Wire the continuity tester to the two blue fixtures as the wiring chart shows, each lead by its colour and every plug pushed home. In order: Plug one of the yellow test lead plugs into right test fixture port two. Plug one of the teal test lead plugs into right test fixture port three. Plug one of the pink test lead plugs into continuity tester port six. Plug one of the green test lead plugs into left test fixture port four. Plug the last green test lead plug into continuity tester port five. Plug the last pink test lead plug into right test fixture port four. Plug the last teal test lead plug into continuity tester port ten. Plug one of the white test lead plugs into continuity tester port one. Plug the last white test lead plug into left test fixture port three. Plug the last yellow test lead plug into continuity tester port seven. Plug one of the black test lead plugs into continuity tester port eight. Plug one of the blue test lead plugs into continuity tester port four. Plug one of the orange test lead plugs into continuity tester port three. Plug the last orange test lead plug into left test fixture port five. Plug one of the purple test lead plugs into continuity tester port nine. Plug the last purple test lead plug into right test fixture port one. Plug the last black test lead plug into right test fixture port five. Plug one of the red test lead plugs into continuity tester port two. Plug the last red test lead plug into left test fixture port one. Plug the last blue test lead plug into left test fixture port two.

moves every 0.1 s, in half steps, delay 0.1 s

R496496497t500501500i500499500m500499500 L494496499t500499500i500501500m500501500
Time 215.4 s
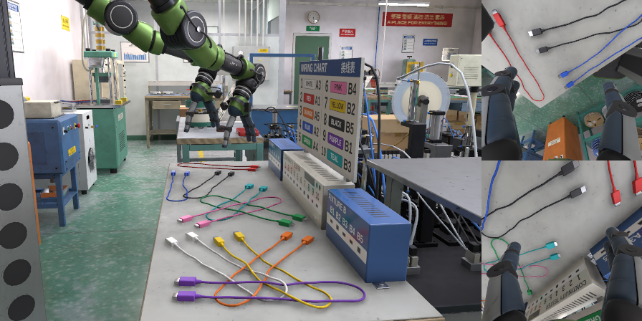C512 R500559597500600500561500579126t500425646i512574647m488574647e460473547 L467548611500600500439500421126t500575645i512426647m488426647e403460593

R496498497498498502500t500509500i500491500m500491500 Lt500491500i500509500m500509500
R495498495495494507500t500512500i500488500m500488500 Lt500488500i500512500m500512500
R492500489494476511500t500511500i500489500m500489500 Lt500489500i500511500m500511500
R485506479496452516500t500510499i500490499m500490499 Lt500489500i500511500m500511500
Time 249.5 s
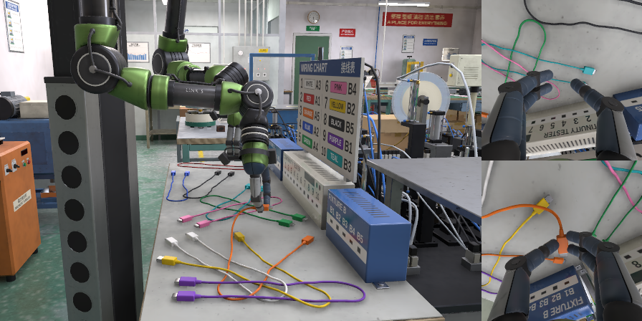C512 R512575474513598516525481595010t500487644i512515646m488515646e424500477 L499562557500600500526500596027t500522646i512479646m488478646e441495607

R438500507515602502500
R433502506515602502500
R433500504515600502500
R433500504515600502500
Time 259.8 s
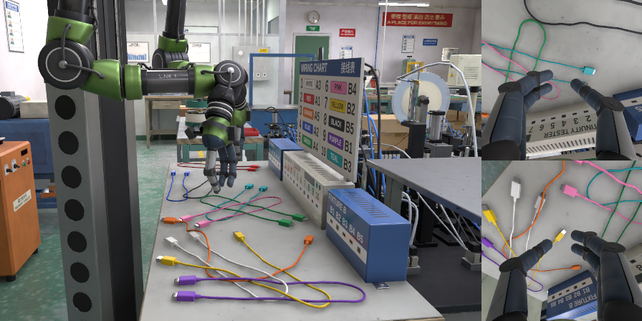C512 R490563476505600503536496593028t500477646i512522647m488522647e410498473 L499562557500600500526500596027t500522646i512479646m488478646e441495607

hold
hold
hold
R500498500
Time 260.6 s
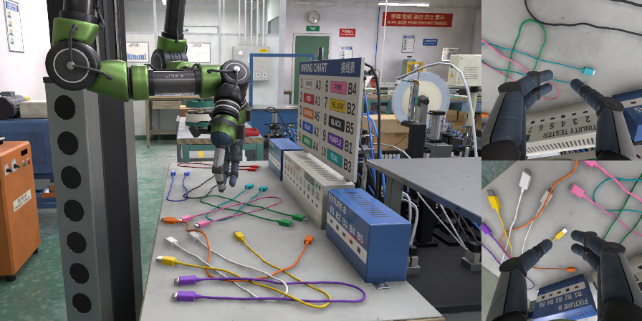C512 R493562475500600500525500597028t500477646i512522647m488522647e413498472 L498562557500600500524501597027t500522646i512479646m488478646e440495606

B512462552
B515455561
B516452566
B515452567
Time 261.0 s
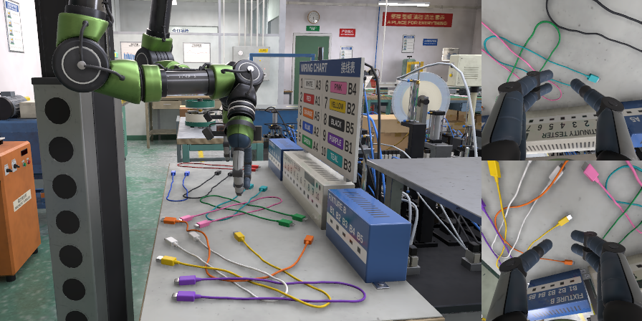C512 R503562468500600501509499600028t500477646i512522647m488522647e423498455 L495562550500600500508500600027t500522646i512479646m488478646e431495591

B514455563
B512462554
B509471541
B506482526
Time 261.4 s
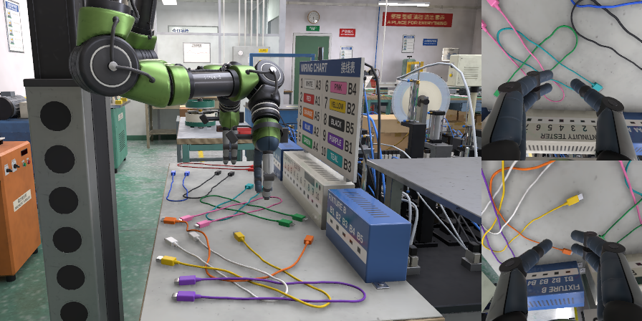C512 R515563463500600501491499600028t500477646i512522647m488522647e440498435 L493562542500600500490500600027t500522646i512479646m488478646e422495571

B502493510
hold
hold
hold
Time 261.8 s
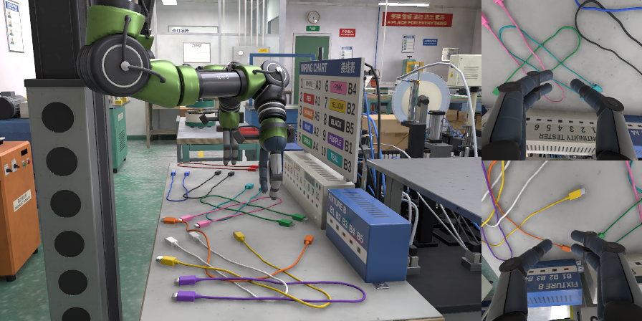C512 R518562464500600501488499599028t500477646i512522647m488522647e445498431 L492562542500600500487500599027t500522646i512479646m488478646e420495565

hold
hold
hold
hold
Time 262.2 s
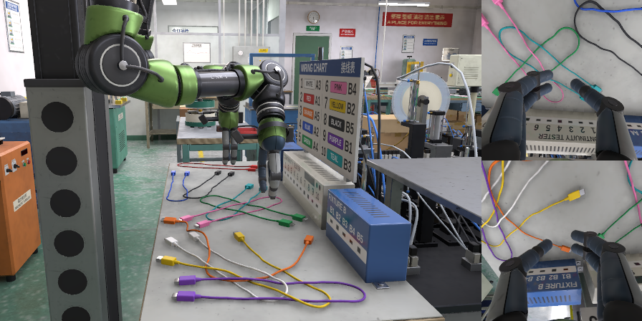C512 R517562464500600501488499599028t500477646i512522647m488522647e445498431 L492562541500600500487500599027t500522646i512479646m488478646e420495566

hold
R500500502500498500500
R512508502500488500500
R530518504500474500500
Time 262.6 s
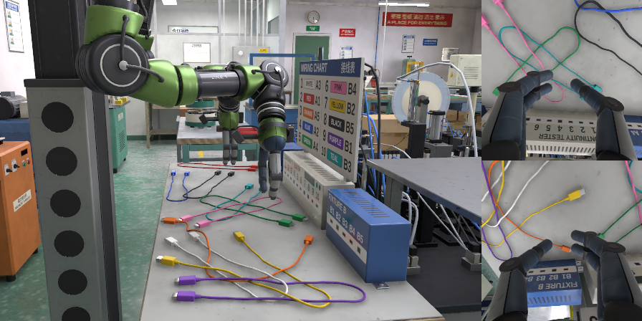C512 R517563464500600501488499599028t500477646i512522647m488522647e445498431 L492562542500600500487500599027t500522646i512479646m488478646e420495566

R559536510501456496500
R585554515501442492500
R593566514504434484500
R586570509506430481500
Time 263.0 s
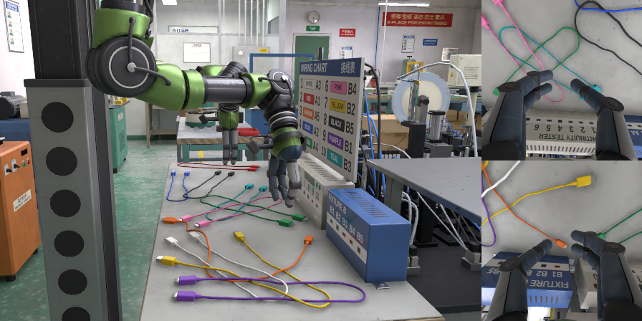C512 R527569465501600502464499593028t500477646i512522647m488522647e448499434 L492562541500600500487500599027t500522646i512479646m488478646e420495566

R562556506502426486500
R539542507495424495500
R528534505490432503500
R522532503491444509500
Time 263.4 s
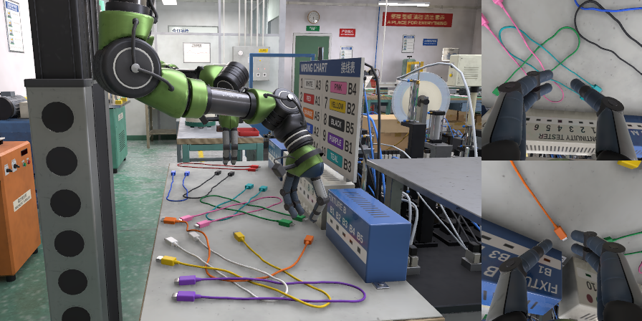C512 R537578466505600503431501572028t500477646i512522647m488522647e450499436 L492562542500600500487500599027t500522646i512479646m488478646e420495566

R514524500493464509500
hold
hold
hold
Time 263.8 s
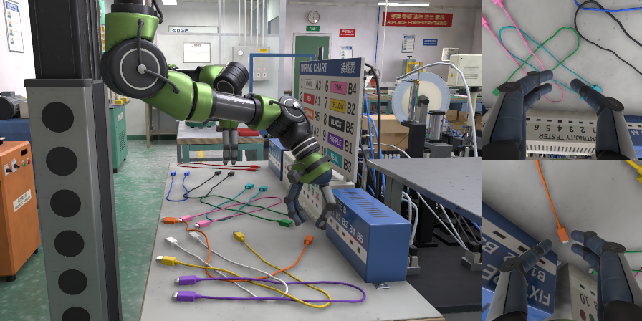C512 R540581467500600500418500557028t500477646i512522647m488522647e452500438 L492562542500600500487500599027t500522646i512479646m488478646e420495566

hold
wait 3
R498500502
hold
hold
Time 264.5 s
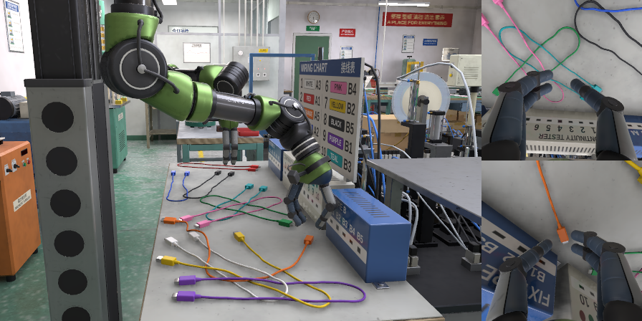C512 R540582467500600500418500557028t500477646i512522647m488522647e452500438 L492562542500600500487500599027t500522646i512479646m488478646e420495566

hold
R498516500502498502500
R498534502502496502500
R498546502
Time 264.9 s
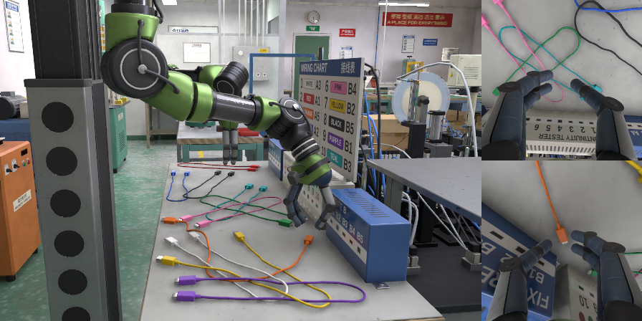C512 R539584467500600500417499556028t500477646i512522647m488522647e453500438 L492562542500600500487500599027t500522646i512479646m488478646e420495566

R498546502
R500538500
R498528500
R498518500
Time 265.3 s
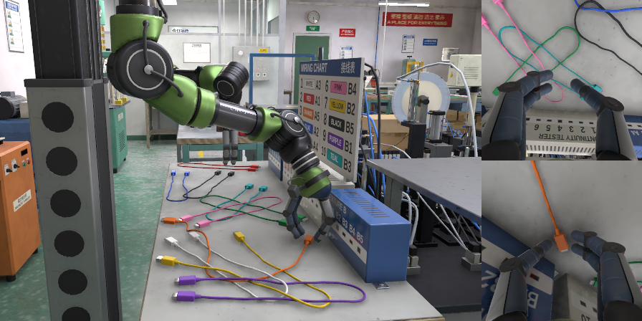C512 R539590467499600500417499555028t500477646i512522647m488522647e455500439 L492562542500600500487500599027t500522646i512479646m488478646e420495566

hold
hold
hold
hold
R498502500500498500500t500505500i500494500m500494500
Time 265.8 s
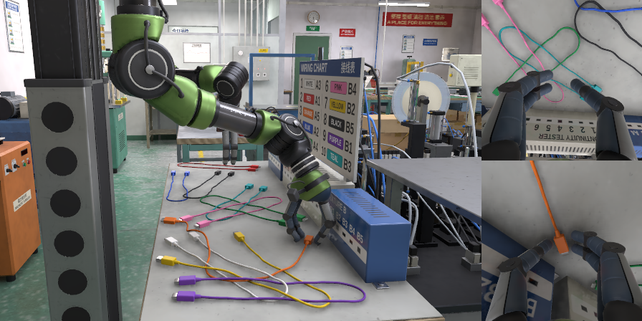C512 R539591467500600500417500555028t500477646i512522647m488522647e456500439 L492562542500600500487500599027t500522646i512479646m488478646e420495566

R498500500500496500500
Rt500506500i500494500m500494500
Rt500505500i500494500m500494500
Rt500506500i500494500m500494500
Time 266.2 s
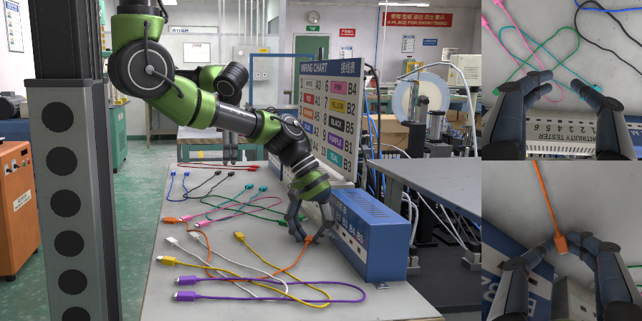C512 R539591467500600500416500554018t500482646i512517647m488516647e455500439 L492562542500600500487500599027t500522646i512479646m488478646e420495566

Rt500500499i500494500m500499500
R498502500t500506498i500495498m500495498
Rt500517492i500488494m500486494
R500494498t500528486i500481490m500479490
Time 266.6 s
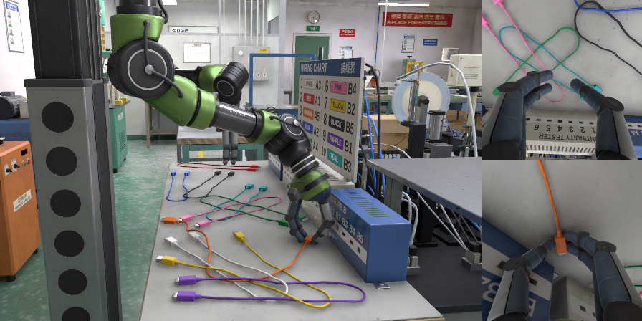C512 R539591467500600500416500554013t500483646i512513647m488514647e455500439 L492562542500600500487500599027t500522646i512479646m488478646e420495566

R496484498500496500500t500530484i500478489m500476489
R482466496500480500500i500477489
R464450495500462500500t500527485m500476488
R442430497500452500500
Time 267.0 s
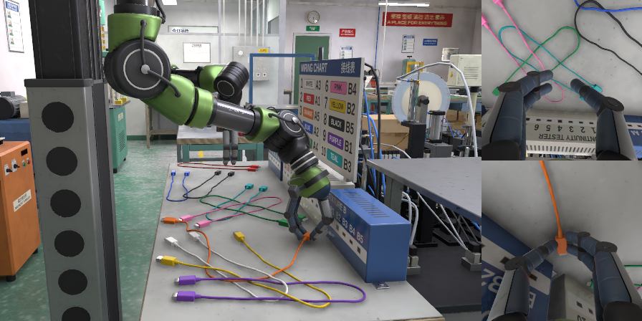C512 R538588467499600500413499549010t500486644i512513646m488513647e454500438 L493562542500600500487500599027t500522646i512479646m488478646e420495566

R421418502500448500500
R402424508500446500500
R386442512500444500500
R374464510500436500500
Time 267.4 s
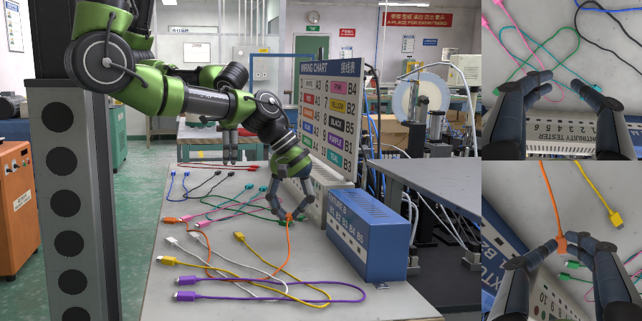C512 R526577467500600500403500522010t500486644i512513646m488513647e440497430 L492562542500600500487500599027t500522646i512479646m488478646e420495566

R366484505500432500500
R365508497502432500500
R370532492502438500500
R386560490502450500500
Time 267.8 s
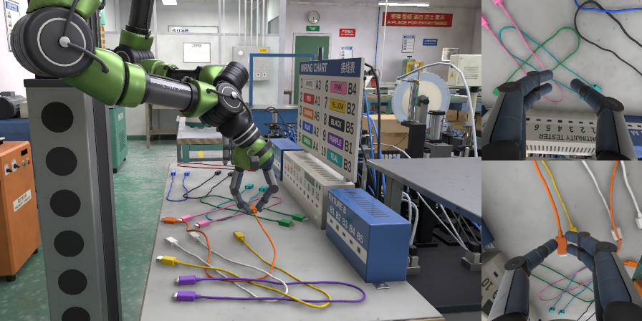C512 R503575468500600499402500482010t500486644i512513646m488513647e426488411 L492562541500600500487500599027t500522646i512479646m488478646e420495566

R406580490502460502500
R436586494502474502500
R460576497500484502500
R480550499
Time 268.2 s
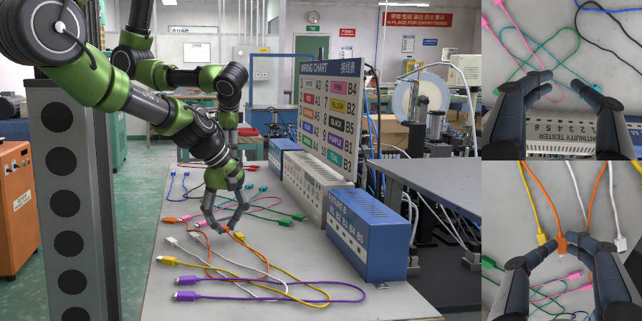C512 R491586467500600499406500466010t500486644i512513646m488513647e429486403 L492562541500600500487500599027t500522646i512479646m488478646e420495566

R490526501500496500500
hold
hold
hold
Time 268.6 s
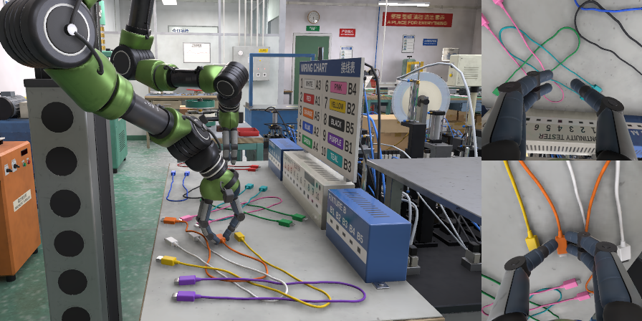C512 R490591467500600499407500463010t500486644i512513646m488513647e432487402 L492562541500600500487500599027t500522646i512479646m488478646e420495566

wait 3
R500500500
R502500500
hold
hold
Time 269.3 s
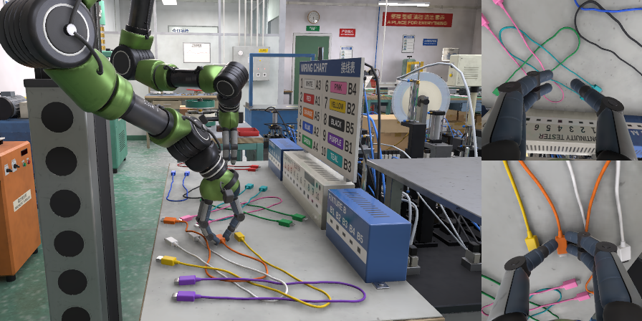C512 R490591467500600499407500463010t500486644i512513646m488513647e432487403 L492562541500600500487500599027t500522646i512479646m488478646e420495566

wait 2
Rt500524487i500480490m500479490
R498500500t500512494i500491495m500490495
Rt500497500i500504499m500504499
R498498500t500491501i500508500m500508500
R498494500t500490502i500509501m500509501
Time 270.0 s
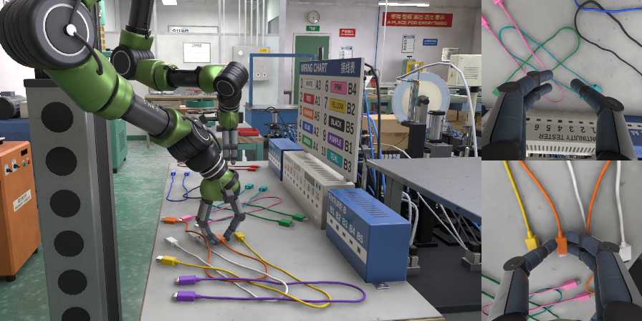C512 R490591467500600499407500463015t500484644i512515646m488516646e432487403 L492562541500600500487500599027t500522646i512479646m488478646e420495566

R500486500m500507501
R500476500t500498500i500503500m500502500
R500466500
R500458500t500501500i500499500
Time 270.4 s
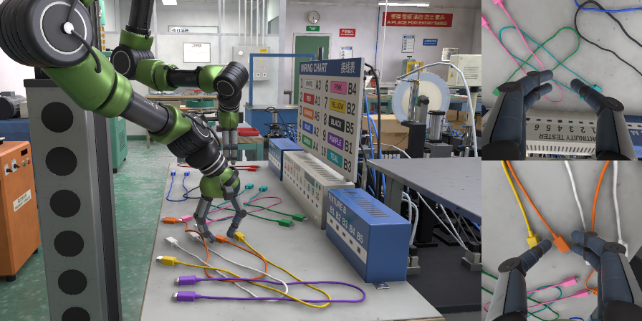C512 R490589467500600499407500464029t500476645i512523646m488523647e431486402 L492562541500600500487500599027t500522646i512479646m488478646e420495566

R500452502
R506450503498500502500
R515450506
R539462513
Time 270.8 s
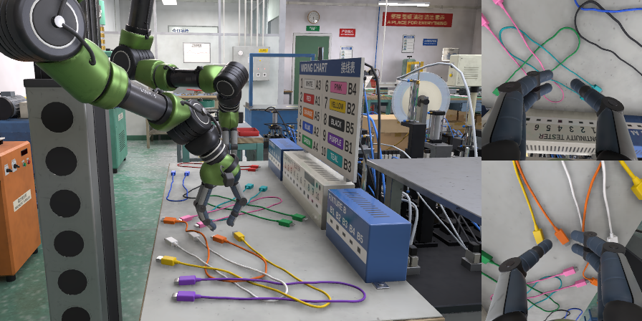C512 R490581467500600499407499464028t500477646i512522647m488522647e429485400 L492562541500600500487500599027t500522646i512479646m488478646e420495566

R560480518500500500500
R564506518
R551524514502496498500
R531524508
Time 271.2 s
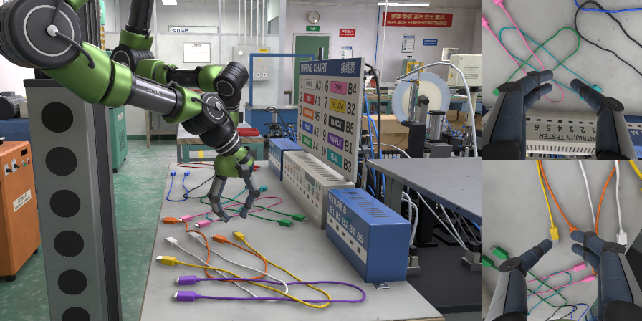C512 R498579469499600499407499464028t500477646i512522647m488522647e426487408 L492562541500600500487500599027t500522646i512479646m488478646e420495566

hold
hold
R500502500
hold
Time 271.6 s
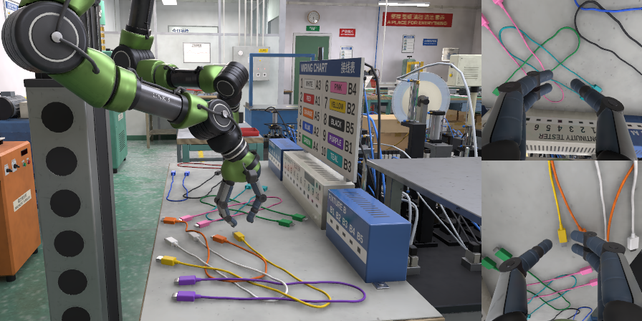C512 R501581470500600500408500462028t500477646i512522647m488522647e426489412 L492562541500600500487500599027t500522646i512479646m488478646e420495566

hold
R498518504500494500500t500501500m500499500
R495534505500490500500
R495546505500490500500
R498546504
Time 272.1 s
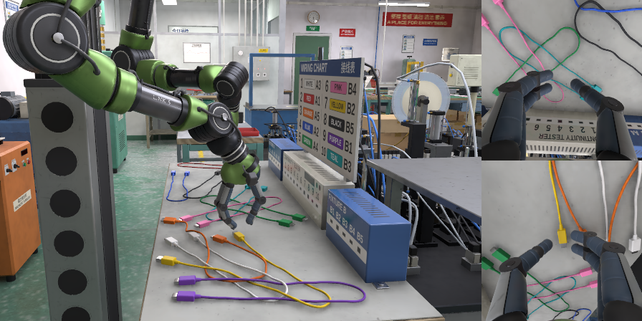C512 R501584470500600500408500460027t500477646i512522647m488522647e427489413 L492562541500600500487500599027t500522646i512479646m488478646e420495566

R498540502
R498530502
R498518500
hold
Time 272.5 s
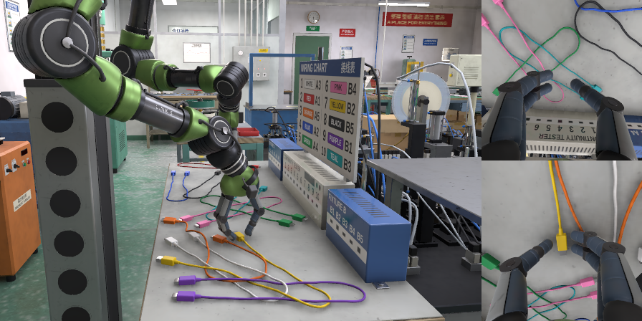C512 R501590471500600500410500457027t500478646i512522647m488521646e429491415 L492562541500600500487500599027t500522646i512479646m488478646e420495566

R500504500
hold
Rt500499500
hold
Rt500504500i500496500m500496500
R498500498i500495500m500495500
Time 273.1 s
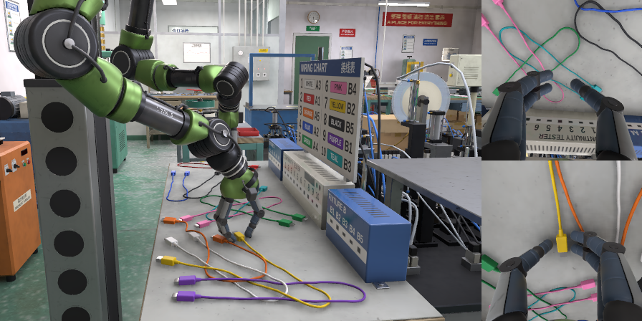C512 R501591471500600500410500457027t500478645i512522647m488521646e429491415 L492562541500600500487500599027t500522646i512479646m488478646e420495566

R498500498500502502500t500505500
Rt500505500i500495500m500495500
Rt500505500i500495500m500495500
Rt500505500i500495500m500495500
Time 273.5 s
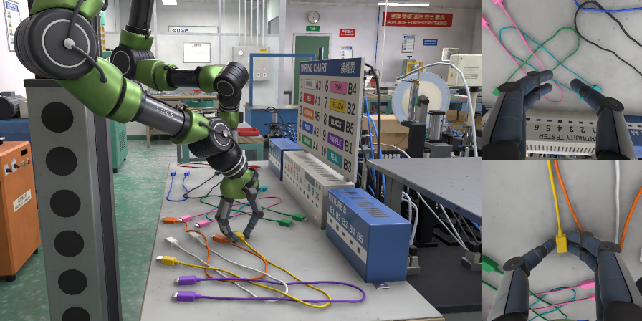C512 R501591471499600500409499458014t500484645i512515647m488515647e429491415 L492562541500600500487500599027t500522646i512479646m488478646e420495566

Rt500499500i500495500m500499500
R498502500t500510496i500492497m500492497
Rt500521489i500484492m500484492
R500494500t500530483i500479489m500477489
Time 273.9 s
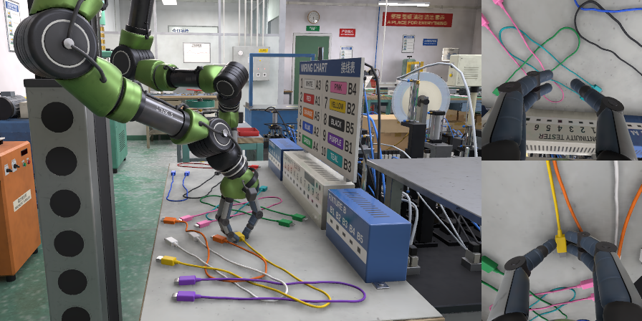C512 R500591471499600500409499458011t500485645i512513647m488514647e429491415 L492562541500600500487500599027t500522646i512479646m488478646e420495566

R502484500t500528484
R504462501498506500500t500527485i500478489
R510440499498516500500
R527424493500540502500t500526486
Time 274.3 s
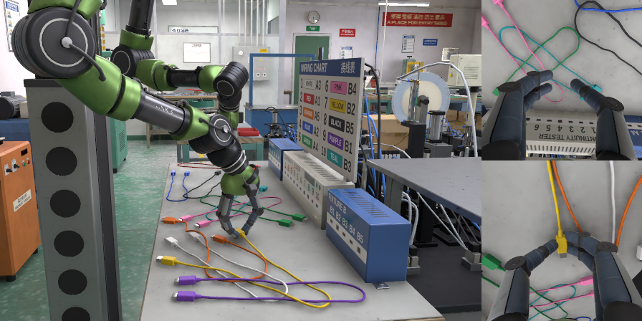C512 R501588471499600499409499460009t500487644i512513646m488513646e428491414 L492562541500600500487500599027t500522646i512479646m488478646e420495566

R544420483501562504500
R563430478505582505500
R578448476505596505500
R586472475505602507500
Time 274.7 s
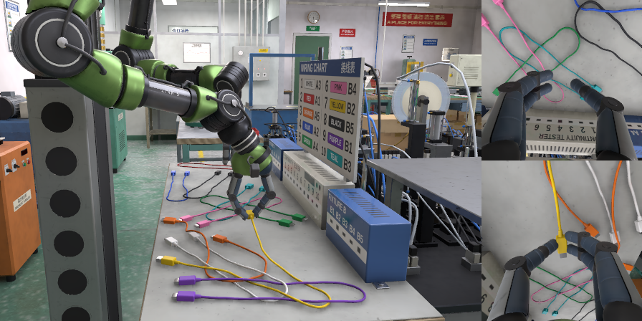C512 R508576468497600502400497492009t500487644i512513646m488513646e427490416 L492562541500600500487500599027t500522646i512479646m488478646e420495566

R592490471503604506500
R593500465501606506500
R592504461499606504500
R586502460501606504500
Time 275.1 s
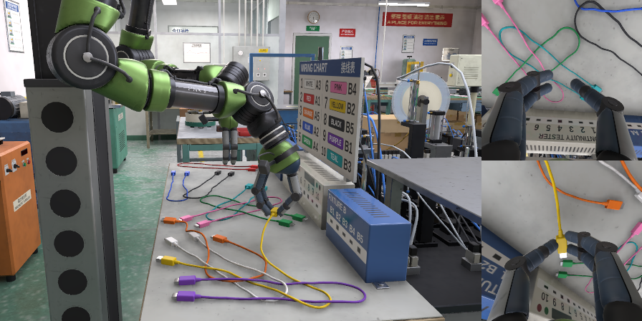C512 R522574464496600507412493547009t500487644i512513646m488513646e434495427 L492562542500600500487500599027t500522646i512479646m488478646e420495566

R579500464504606502500
R564500470501600504500
R549504478501592506500
R530510484499574508500
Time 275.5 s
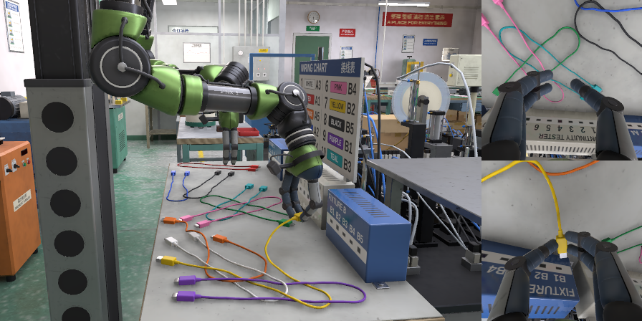C512 R534575458498599511452490587009t500487644i512513646m488513646e446499436 L492562542500600500487500599027t500522646i512479646m488478646e420495566

R514514486497554506500
R505512489496532503500
hold
R498502498498506502500
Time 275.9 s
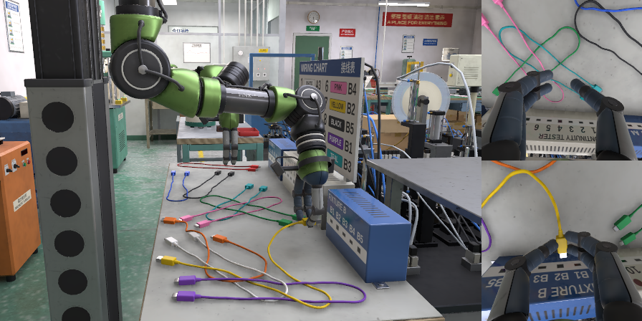C512 R537577456498599510480490597009t500487644i512513646m488513646e455500440 L492562542500600500487500599027t500522646i512479646m488478646e420495566

R498500500
hold
hold
R504502501
R514508502498504500500
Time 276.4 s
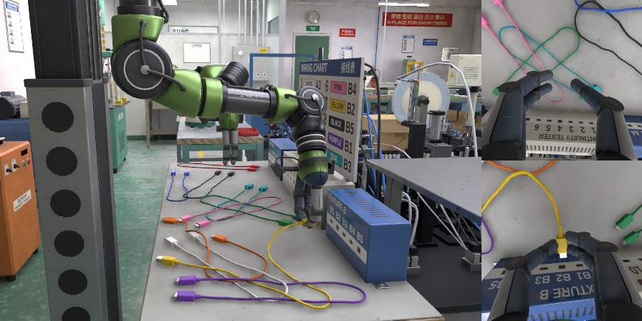C512 R537577456498600510481490598009t500487644i512513646m488513646e455500440 L492562542500600500487500599027t500522646i512479646m488478646e420495566

R524514503494508499500
R530518504492510499500
R530516504494508499500
R528512504496506499500
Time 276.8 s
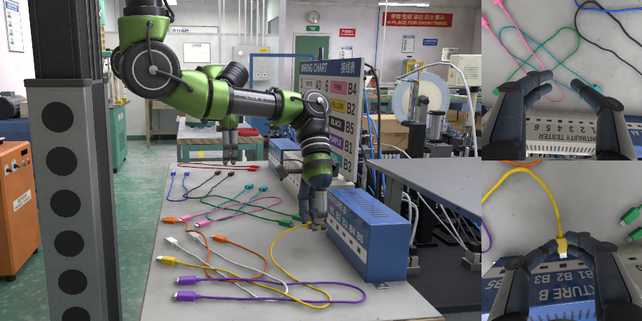C512 R540579457498600508484492598009t500487644i512513646m488513646e460500442 L492562541500600500487500599027t500522646i512479646m488478646e420495566

R524506503
R522502503498502500500t500525487m500477489
R518500502
R518498502
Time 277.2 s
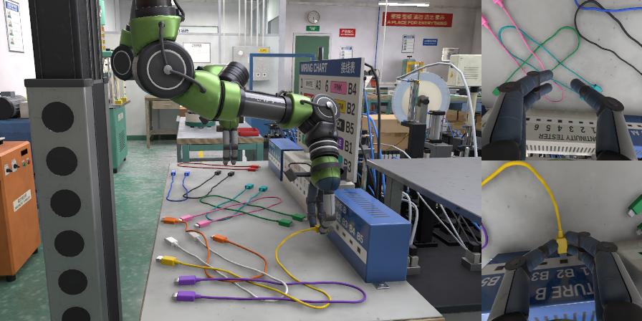C512 R544581457499600506486494599009t500487644i512513646m488513646e465500443 L493562542500600500487500599027t500522646i512479646m488478646e420495566

R516500502
R516498502
R516498502
R518498502
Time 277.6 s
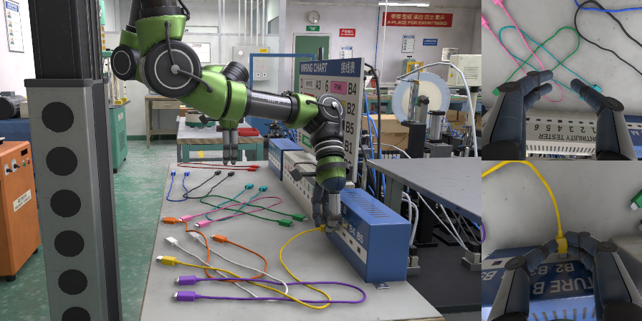C512 R547581457498600505487494599009t500487644i512513646m488513646e468500444 L492562542500600500487500599027t500522646i512479646m488478646e420495566

R518500502500498498500
R516500502500494498500
R518498502500490498500
R520498503500488498500
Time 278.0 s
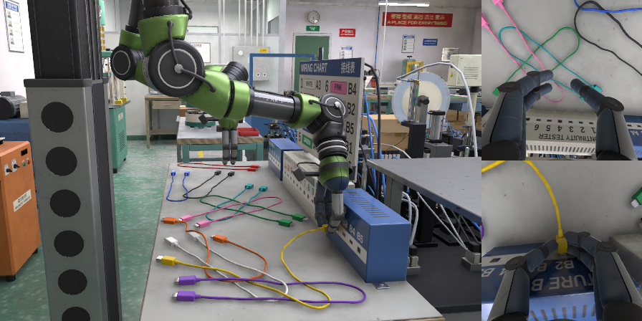C512 R548581458498600505486495599009t500487644i512513646m488513646e469500445 L492562542500600500487500599027t500522646i512479646m488478646e420495566

R522498503500488498500
R524498503500490498500
R524498505500492498500
R526498505t500526485m500478489
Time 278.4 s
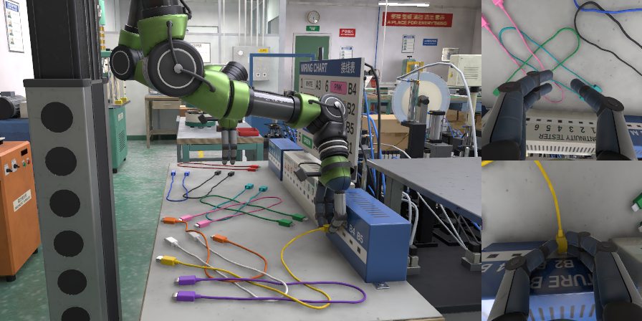C512 R549581457497600505480495598009t500487644i512513646m488513646e469500445 L492562541500600500487500599027t500522646i512479646m488478646e420495566

R524498505500496498500
R524498505
R524498505
hold
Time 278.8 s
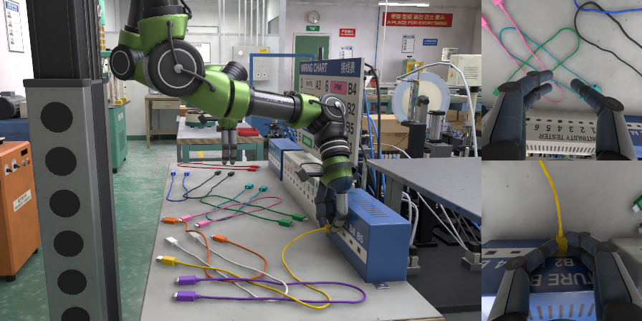C512 R550581457497600505477495597009t500487644i512514646m488513646e470500445 L492562541500600500487500599027t500522646i512479646m488478646e420495566

R524498505500500498500
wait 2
R512498503t500520490i500483493m500483493 Lt500502500i500498500m500498500
R502498502t500507497i500494498m500494498
R498498502t500499500i500501500m500501500 Lm500499500
